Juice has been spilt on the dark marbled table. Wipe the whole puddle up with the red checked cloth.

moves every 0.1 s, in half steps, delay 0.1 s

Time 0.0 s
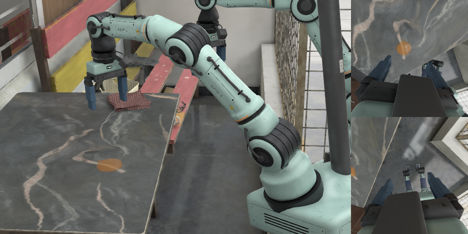C523 R517653694500600500580500560094e588599669 L442660648500600500580500560094e500605601

hold
R500496500 L500496500
R500484500e499484502 L500484500e500484500
R499468502e501468503 L499468502e501466503
R499450502e500450504 L499450502e501448503
R498436504e500444504 L498436504e501442503
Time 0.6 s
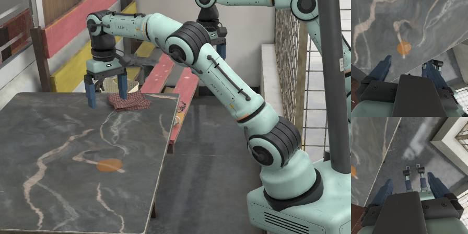C523 R517651694500600500580500560094e588597669 L442657648500600500580500560094e500603601

R499430502e500440504 L499430502e501438503
R497434501e500438504 L499434502e499436502
R497438501e502434505 L497438501e500432500
R497440501e503430508 L496440503502500501500e500428500
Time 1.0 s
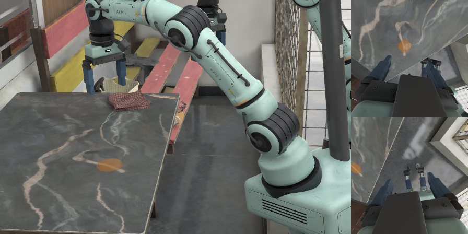C523 R517640694500600500580500560094e588587670 L442647648500600500580500560094e500593602

R499442502502500501500e505428509 L497442501e500424500
R499446502e506428510 L499444502e501424498
R499450502e506426512 L500448500e498424499
R500452500e505426513 L500454500e498422499
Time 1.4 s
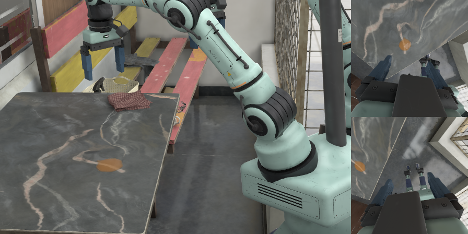C523 R517630694500600501580500560094e589576672 L441637648499600501580500560094e500580602

R501462498498500499500e506424516 L501464498498500499500e497422496
R504478497e505442513 L504480497e499440497
R504494497 L504494495
hold
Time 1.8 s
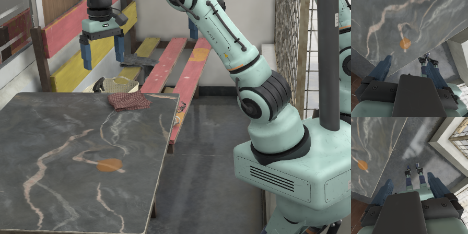C523 R517623694500600501580500560094e589564674 L441630648500600501580500560094e500568601

hold
hold
hold
hold
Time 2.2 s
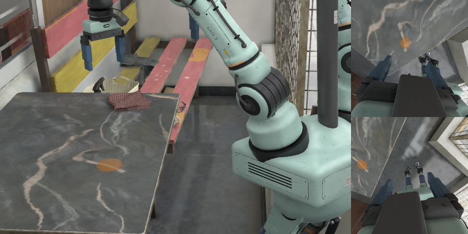C523 R518624693500600500580500560094e590562674 L442630647500600500580500560094e500566601

R504500506 L502510528500500500497
R513500506 L506520552502500501493
R524498516 L511536587508502506500
R531498524 L513546612515502510495
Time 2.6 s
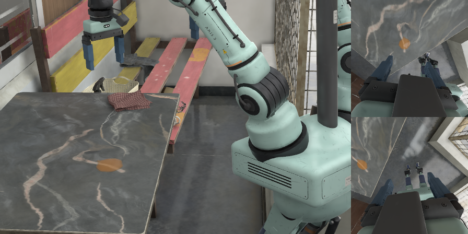C523 R518624694500600500580500560094e590562674 L442631651500600500580500560087e500567603

R540500532 L515552627520504514500
R547500536 L516554629522504515495
R553498538 L515554631524504516500
R553498538 L515554631526504515496
